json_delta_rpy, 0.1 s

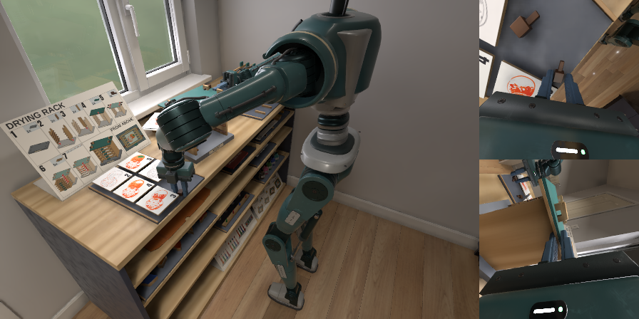R 482 -38 213, 14 99 0, 0 0 100, 8. L 363 381 22, -1 0 -100, -94 -34 1, 24. Base. Camera -155 846 654, 41 -69 -60, -87 -50 -2

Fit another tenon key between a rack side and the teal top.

{"right": {"grip": 0.00}, "left": {"position": {"x": -0.3, "y": 0.1, "z": 0.4}, "grip": 0.00}}
